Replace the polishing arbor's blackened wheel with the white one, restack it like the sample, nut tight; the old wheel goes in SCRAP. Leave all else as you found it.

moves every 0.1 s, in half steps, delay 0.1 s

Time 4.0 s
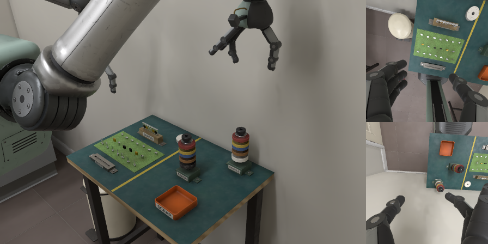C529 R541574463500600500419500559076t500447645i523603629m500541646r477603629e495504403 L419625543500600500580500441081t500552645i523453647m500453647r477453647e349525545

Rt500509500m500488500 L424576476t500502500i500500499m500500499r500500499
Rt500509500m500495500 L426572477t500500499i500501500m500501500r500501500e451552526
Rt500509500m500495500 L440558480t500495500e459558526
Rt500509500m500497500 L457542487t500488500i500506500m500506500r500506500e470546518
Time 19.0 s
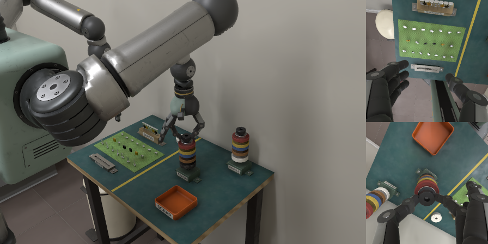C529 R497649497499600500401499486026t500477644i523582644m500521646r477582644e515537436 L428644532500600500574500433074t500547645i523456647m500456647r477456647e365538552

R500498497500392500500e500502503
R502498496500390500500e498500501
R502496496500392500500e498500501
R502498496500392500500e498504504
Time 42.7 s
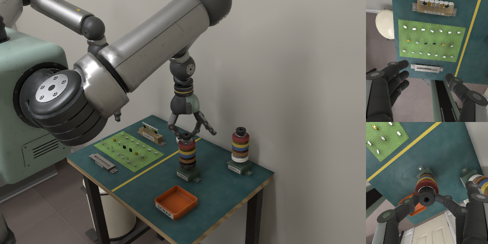C529 R497648497500600500596500529027t500477644i523581644m500521646r477587641e512532437 L428644532500600500574500433074t500547645i523456647m500456647r477456647e365538552

R500498497501500502500
Rt500519493i500498501m500472488
hold
Rt500514495m500478491
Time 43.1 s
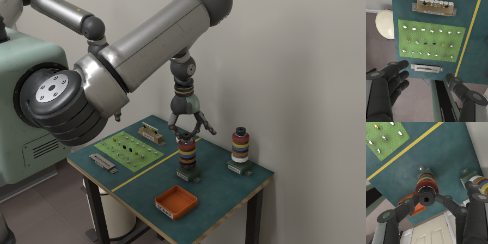C529 R497648497500600500596500529027t500477644i523579645m500521646r477587641e512532437 L428644532500600500574500433074t500547645i523456647m500456647r477456647e365538552

Rt500505499i500501500m500492498
R500498497500502500500t500499500m500500501r500501500
Ri500501499m500501500
R500498497500504500500
R500498497500506500500t500500499m500501499
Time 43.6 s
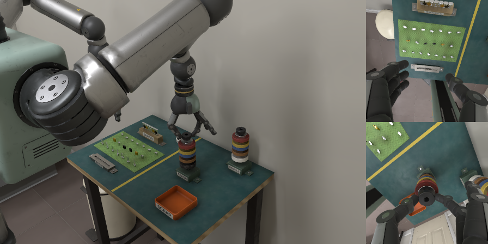C529 R497648497500600500596500527031t500474645i523579645m500523646r477587641e512532436 L428644532500600500574500433074t500547645i523456647m500456647r477456647e365538552

R499500498500512500500t500498500m500503500r500499501
R499498498500522500500t500496500m500504500r500500501
R500498497502536499500t500496500m500503500r500499501
R500498497502566499500t500497500i500509495m500503500r500505496
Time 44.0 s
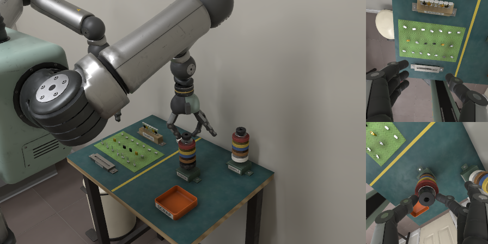C529 R497648497500600500599500511036t500472644i523580644m500526646r477587641e513533436 L428644532500600500574500433074t500547645i523456647m500456647r477456647e365538552

R499498496500596500500i500515491r500510493
R497498497500608500500i500516490r500508494
R499500498502612499500i500514490m500501500r500507495
R500500497502612499500i500510493r500510492
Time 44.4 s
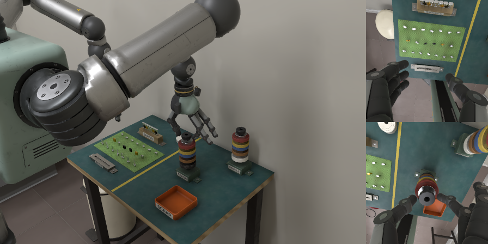C529 R497648497500600500579500439040t500470644i523595635m500528646r477593637e517539435 L428644532500600500574500433074t500547645i523456647m500456647r477456647e365538552

R497498497502612499500e510522496
R497498497500610500500i500504497
R497498497500612500500r500504497
R499498498502612499500
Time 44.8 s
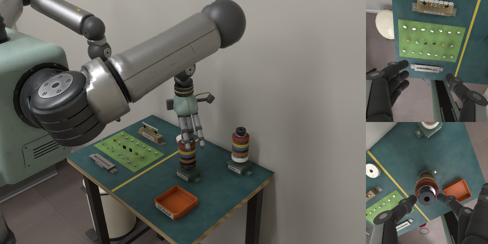C529 R497648497500600500508500400040t500470644i523602629m500528646r477601630e520544433 L428644532500600500574500433074t500547645i523456647m500456647r477456647e365538552

R499498498502612499500
R499500498500610500500e503516503
R499500498500612500500r500502498e497500505
R499498498502612499500
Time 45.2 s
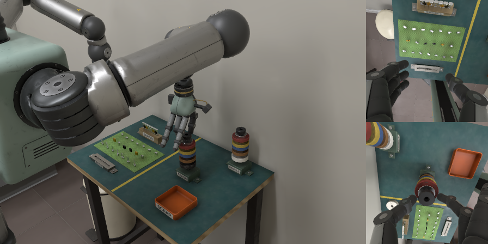C529 R497648497500600500431500428040t500470644i523603629m500528646r477601631e521547433 L428644532500600500574500433074t500547645i523456647m500456647r477456647e365538552

R499498498502612499500e495498507
R500498497500612500500
R499496498500612500500e495498507
R500500497500612500500e495500507
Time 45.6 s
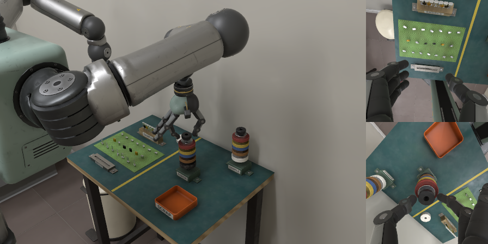C529 R497648497500600500400500502040t500470644i523603629m500528646r477601631e521548433 L428644532500600500574500433074t500547645i523456647m500456647r477456647e365538552

R499498498502612499500e497502505
R500498497502612499500e498498501
R500498497502610499500
R500498500500610500500e498500504
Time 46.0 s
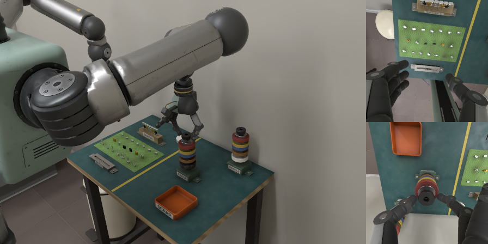C529 R497648497500600500434500575040t500470644i523603629m500528646r477601631e521548433 L428644532500600500574500433074t500547645i523456647m500456647r477456647e365538552

R500500497500604500500e497500505
R500498497502566499500
R497500497500524500500
R499498498500504500500
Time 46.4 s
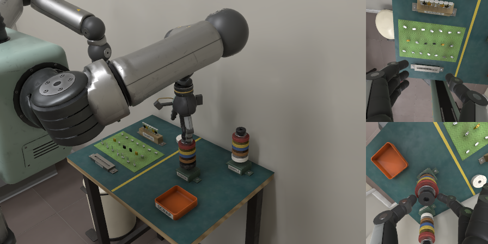C529 R497648497500600500479500598040t500470644i523603629m500528646r477601631e521548433 L428644532500600500574500433074t500547645i523456647m500456647r477456647e365538552

hold
R500498497t500501500m500499500r500502498
Rt500504500m500496500
R500498497500498500500
Rm500496500
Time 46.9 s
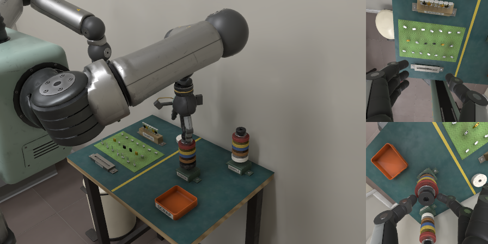C529 R497648497500600500478500598035t500472644i523603629m500525646r477600631e521548433 L428644532500600500574500433074t500547645i523456647m500456647r477456647e365538552

R500498497500496500500t500504500m500496500
R500498497500492500500t500504500m500496500
R499498498500484500500t500501500
R499498498500454500500t500509497i500499501m500485495r500501499
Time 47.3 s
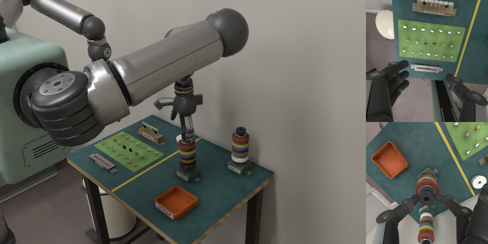C529 R497648497500600499472501596030t500475645i523603629m500523646r477600631e520547433 L428644532500600500574500433074t500547645i523456647m500456647r477456647e365538552

R499498498501422502500t500519493i500496504m500470487r500498502e491480505
R500498497501402502500t500526489i500492506m500462480r500495504
R500498497500392500500t500525490i500492506m500465482r500493505
R500498497500390500500i500494505r500493505e485476510
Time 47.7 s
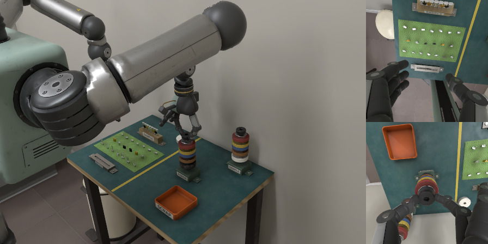C529 R497648497500600500418500557026t500476644i523596635m500520646r477595635e519543434 L428644532500600500574500433074t500547645i523456647m500456647r477456647e365538552

R500496497498388501500t500523491i500493505m500467484r500493505
R500496497498388501500t500522492i500493504m500468485r500493504
R500496497500390500500t500521492i500494504m500469485r500493504e484474509
R500496497500388500500t500520493i500494504m500469486r500495503
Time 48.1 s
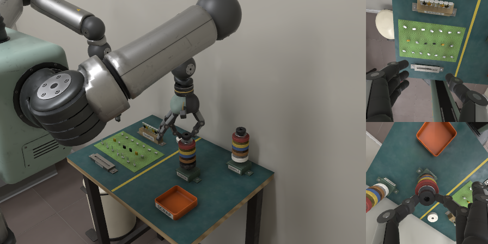C529 R497648497500600500402500478026t500477644i523588640m500521646r477587641e516537435 L428644532500600500574500433074t500547645i523456647m500456647r477456647e365538552

R500496497500386500500t500519493i500493504m500470487r500494503e491490505
R500496497500388500500i500495503m500471487r500494503
R500496497500388500500i500498501r500496502e500500500
R500496497500388500500t500518494i500498501m500472488r500496502
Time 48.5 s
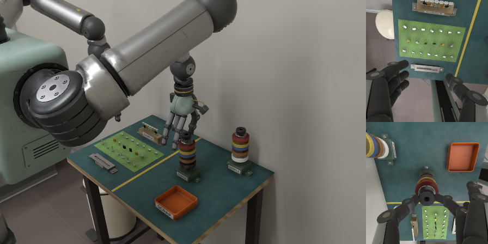C529 R497647497500600500452500412027t500477644i523583643m500521646r477581644e515535435 L428644532500600500574500433074t500547645i523456647m500456647r477456647e365538552

R500496497498388501500r500497501e501504502
R500496497498388501500t500517494m500473488
R502496499500388500500e501504502
R502496499500386500500i500499500m500474489
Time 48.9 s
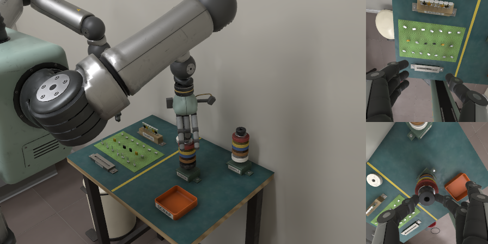C529 R497647497500600500532500405027t500476644i523581644m500521646r477578645e514535436 L428644532500600500574500433074t500547645i523456647m500456647r477456647e365538552

R502496499498388501500e501504502
R502494499498388501500t500516494i500498500
R502496499501388502500i500497501m500475489e502502499
R502496499501388502500
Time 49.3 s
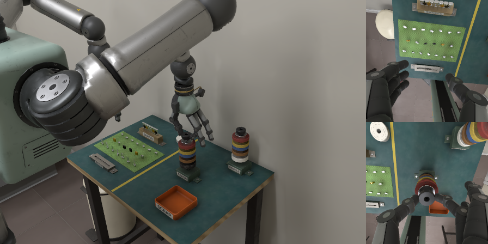C529 R497647497500600500592500461027t500476644i523579644m500521646r477578645e514534436 L428644532500600500574500433074t500547645i523456647m500456647r477456647e365538552

R500494497500396500500
R499496498500434500500
R499498498
R500500497500496500500t500518494m500474489
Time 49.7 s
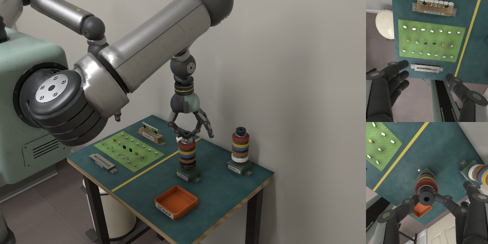C529 R498647497500600500600500509027t500476644i523578645m500521646r477578645e513532436 L428644532500600500574500433074t500547645i523456647m500456647r477456647e365538552

hold
hold
R497482497 L513494491
R499468496 L531488481
